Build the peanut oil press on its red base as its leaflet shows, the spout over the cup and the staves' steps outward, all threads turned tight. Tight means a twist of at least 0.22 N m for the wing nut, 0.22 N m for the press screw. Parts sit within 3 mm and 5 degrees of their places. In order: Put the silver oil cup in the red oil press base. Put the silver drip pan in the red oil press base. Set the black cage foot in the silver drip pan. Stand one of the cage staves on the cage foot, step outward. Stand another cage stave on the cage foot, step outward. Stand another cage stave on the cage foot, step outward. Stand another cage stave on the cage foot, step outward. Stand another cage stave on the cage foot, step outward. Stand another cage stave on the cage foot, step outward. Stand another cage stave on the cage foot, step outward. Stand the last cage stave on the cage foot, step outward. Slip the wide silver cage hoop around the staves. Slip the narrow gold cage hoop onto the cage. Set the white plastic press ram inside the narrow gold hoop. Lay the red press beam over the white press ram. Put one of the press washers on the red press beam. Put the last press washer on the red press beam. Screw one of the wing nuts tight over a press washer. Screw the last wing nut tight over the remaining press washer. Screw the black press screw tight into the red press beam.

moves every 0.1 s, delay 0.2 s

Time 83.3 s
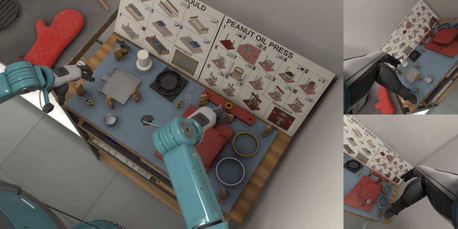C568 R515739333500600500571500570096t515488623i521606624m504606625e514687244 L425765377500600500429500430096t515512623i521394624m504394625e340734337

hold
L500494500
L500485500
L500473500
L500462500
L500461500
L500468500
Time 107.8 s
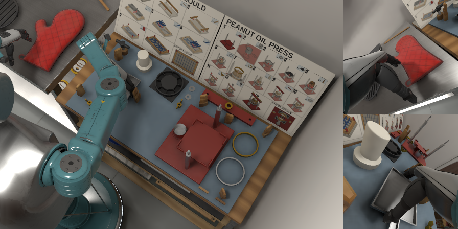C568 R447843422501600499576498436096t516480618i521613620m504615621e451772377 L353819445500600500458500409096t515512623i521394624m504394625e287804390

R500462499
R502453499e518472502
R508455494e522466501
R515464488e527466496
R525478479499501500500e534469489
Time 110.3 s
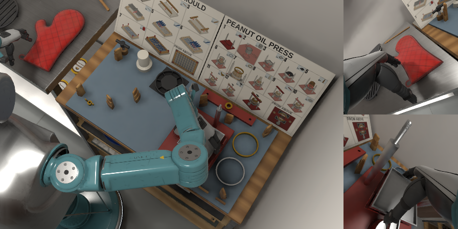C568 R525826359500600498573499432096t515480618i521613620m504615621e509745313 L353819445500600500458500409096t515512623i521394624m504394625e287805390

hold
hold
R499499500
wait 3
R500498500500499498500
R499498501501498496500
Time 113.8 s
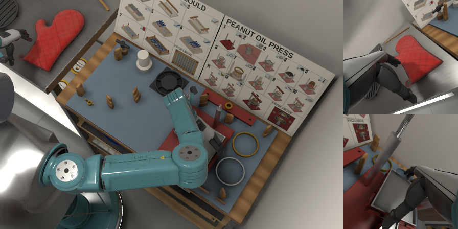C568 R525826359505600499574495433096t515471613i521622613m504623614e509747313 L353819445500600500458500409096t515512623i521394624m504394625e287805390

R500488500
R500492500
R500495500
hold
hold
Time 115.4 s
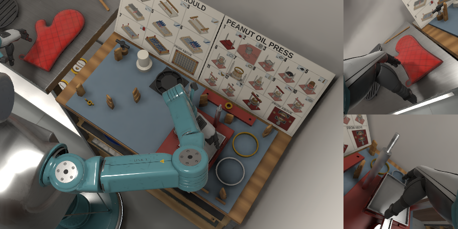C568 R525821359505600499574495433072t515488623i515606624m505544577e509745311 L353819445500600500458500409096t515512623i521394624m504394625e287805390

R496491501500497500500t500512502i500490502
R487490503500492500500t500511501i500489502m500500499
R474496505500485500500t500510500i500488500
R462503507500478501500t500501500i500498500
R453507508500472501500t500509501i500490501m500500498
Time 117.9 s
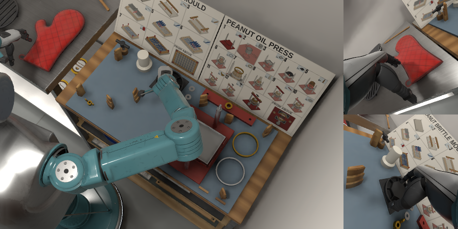C568 R491832416500600501499499600044t515506625i515588626m506543574e504744334 L353819445500600500458500409096t515512623i521394624m504394625e287804390

R507508512501493500500
R503507505
hold
R500501500 L500500500
hold
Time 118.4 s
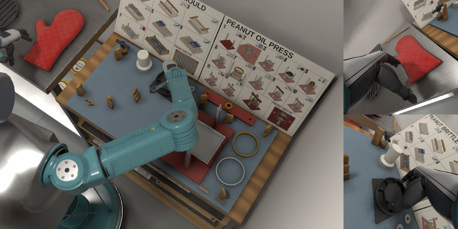C568 R494835422499600502488498599044t515506625i515588626m506543574e503748338 L353819445500600500458500409096t515512623i521394624m504394625e287805390

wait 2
R500501500
R500502500e500504499
R501504500e501509496
R501505499499500499500e501510497
R500506499e500507499
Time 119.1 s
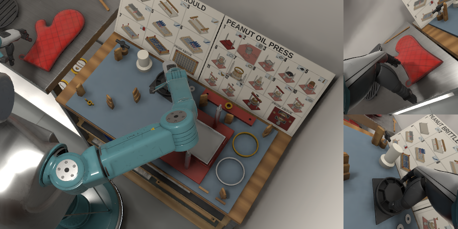C568 R495836422499600502488498599044t515506625i515588626m506543574e503750337 L353819445500600500458500409096t515512623i521394624m504394625e287804390

R500505500e499503502
R500505500
R500506500
R500505500
R500505500
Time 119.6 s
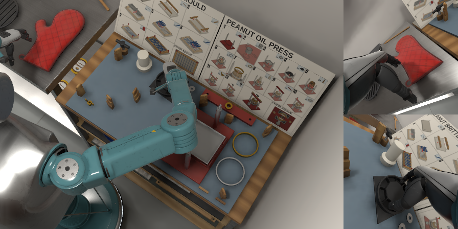C568 R495839422500600501488499599044t515506625i515588626m506543574e502752338 L353819445500600500458500409096t515512623i521394624m504394625e287804390

R500504500
hold
R500501500
hold
hold
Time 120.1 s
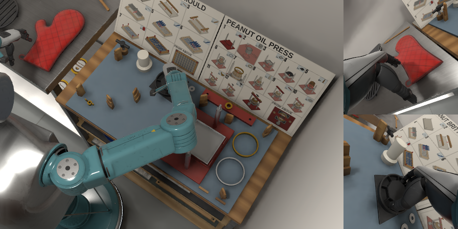C568 R495841422500600501488499599044t515506625i515588626m506543574e502753338 L353819445500600500458500409096t515512623i521394624m504394625e287804390

Rt500503500i500498500
Rt500504500i500497500
Rt500504500
Rt500499500i500497500
Rt500506500i500495500m500500499
Rt501516499i501485499m500500497
Rt502527496i502475497
Ri502475497m500500497
R500499500t502528495i502473495m500500497
R500495500m500500497
R500489500m500500497
R500479500i502473496m500500497
R500469496
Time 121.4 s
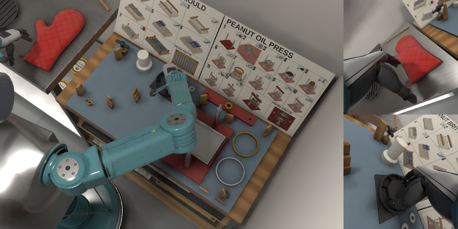C568 R495840422500600501488499599038t515511625i515584625m506544569e503752338 L353819445500600500458500409096t515512623i521394624m504394625e287804390

R501464486t501527495m500500497
R504466473500499500500e512488463
R506475460m500500497e512494452
R507483450500498501500e510496445
R507487446e506498441
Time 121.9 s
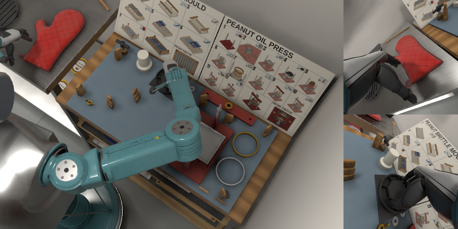C568 R496825414501600501487499599038t515511624i515585625m506544565e508745322 L353819445500600500458500409096t515512623i521394624m504394625e287804390

R508490445m500501499e501501441
R511489446500498500500
R516489447
R522490450
R528490454499499500500
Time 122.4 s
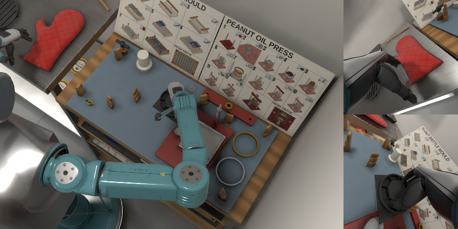C568 R501819386500600502485498599038t515511624i515585625m506545563e507747291 L353819445500600500458500409096t515512623i521394624m504394625e287805390

R534490457499498500500
R537491461
R534496467
R528503474499499500500
R518514483
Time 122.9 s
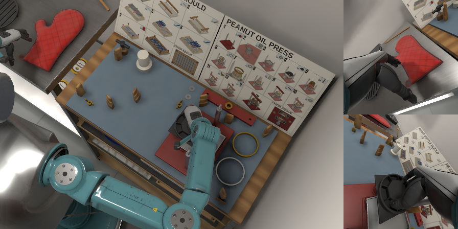C568 R519814361500600502483498598039t515511624i515585625m506545563e500751273 L353819445500600500458500409096t515512623i521394624m504394625e287805390

R509520491
R504516497500500500500
R501508500
hold
hold
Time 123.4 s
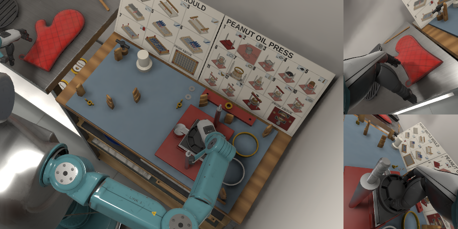C568 R524821357500600502482498598039t515511624i515585625m506545563e500751273 L353819445500600500458500409096t515512623i521394624m504394625e287805390

hold
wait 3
R500500499499501501500
R500500499498501502500
R500500499
R500500500
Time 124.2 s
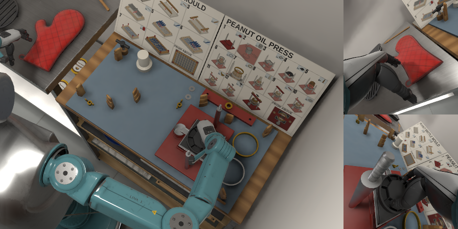C568 R524822356499600500483500599039t515511624i515585625m506545563e501751273 L353819445500600500458500409096t515512623i521394624m504394625e287805390

R499501500
R499502500
R500503500
R500503500
R500503500
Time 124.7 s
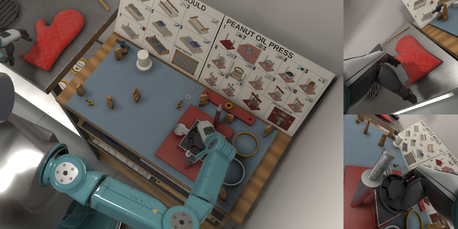C568 R524823356498600500483500599038t515511624i515585625m506545563e501751274 L353819445500600500458500409096t515512623i521394624m504394625e287805390

R500504500
R500498499
hold
hold
hold
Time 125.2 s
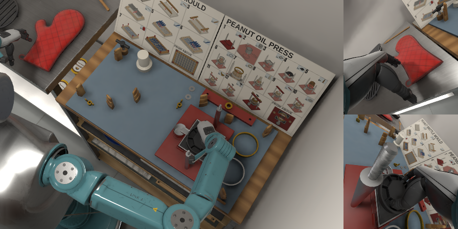C568 R524824356499600499483501599038t515511624i515585625m506545563e501751274 L353819445500600500458500409096t515512623i521394624m504394625e287805390

hold
hold
R500498500501500499500
R500496500502500498500
R499496500503501498500
hold
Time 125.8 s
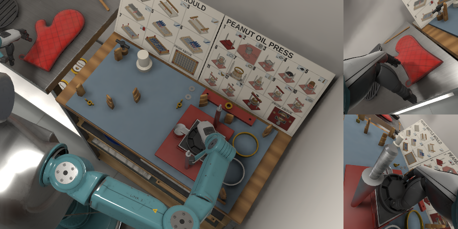C568 R524823356500600500483500599039t515511624i515585625m506545563e500751273 L353819445500600500458500409096t515512623i521394624m504394625e287805390

R500500500
R500502501
R500503500
R500504500
R500504500
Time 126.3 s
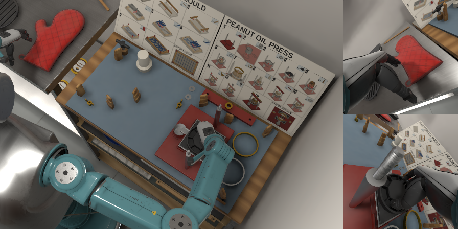C568 R524824356501600502484498599039t515511624i515585625m506545563e500751273 L353819445500600500458500409096t515512623i521394624m504394625e287805390

R500504500
R500503500
hold
R500499500
hold
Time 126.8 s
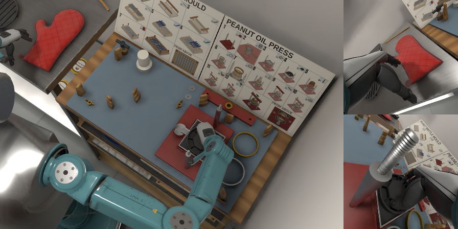C568 R524826356501600502484498599039t515511624i515585625m506545563e501751273 L353819445500600500458500409096t515512623i521394624m504394625e287805390

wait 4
R500500500t501519498i502481498
Rt500505500i500494500
Rt500499500i500501500
Rt500499500i500501500
Rt500499500i500502500
Rt500498500i500502500
Rt500497500i500504500
Ri500503500
R500499500t500497500i500501500m500499505
R500496500i500498500m500499506
R500493500t500499500m500500506
R499489500m500500505
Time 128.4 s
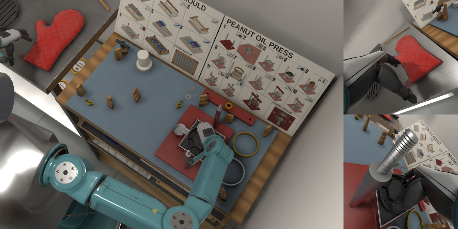C568 R524825356501600502484498599046t515505624i515590625m506544567e500751273 L353819445500600500458500409096t515512623i521394624m504394625e287805390

R500486500m500500504
R500487500m500500504
R500489500
R500493500m500500502
R500496500
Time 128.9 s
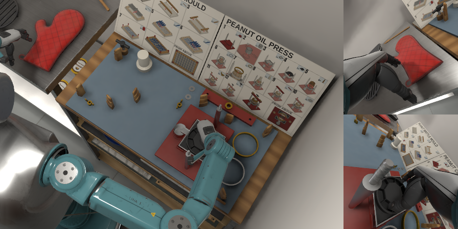C568 R524819356501600502484498599046t515505624i515588625m506544573e499751271 L353819445500600500458500409096t515512623i521394624m504394625e287805390

hold
hold
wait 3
R499500501
hold
hold
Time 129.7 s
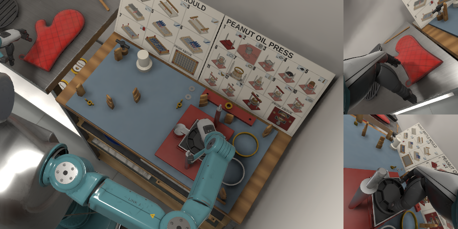C568 R524818356501600502484498599046t515505624i515588625m506544574e499751271 L353819445500600500458500409096t515512623i521394624m504394625e287805390

hold
Ri500501500m500500501
Rt500496501i502506501m499501514
Rt500489500i505511500m499513534
Rt500486499i506511500m499544547
Rt500488498i506511498m501554535
Rm501548515
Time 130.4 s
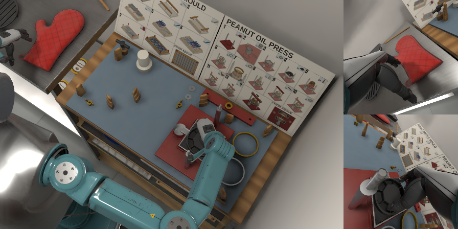C568 R524818357501600502484498599060t515498625i519597626m505549600e499751271 L353819445500600500458500409096t515512623i521394624m504394625e287805390

Rm501526502
hold
hold
hold
Rm500501500
